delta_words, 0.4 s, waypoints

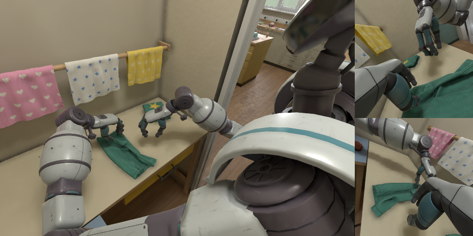R -56 618 646, -10 100 -1, -99 -10 -7, 36, tips 21 30 153, 30 86 155, 6 86 155. L -242 652 652, 14 97 20, -54 24 -80, 32, tips 21 -32 153, 30 -84 154, 6 -84 155. Base. Camera 1526, 7 61 79, 99 -12 0

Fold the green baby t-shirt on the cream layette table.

R right 0 close 1t500500500i500501500m500500500 L right 24 down 2 away 1 tipnear 12 cw 1 tipleft 8 close 1t500501500i500500500m500500500
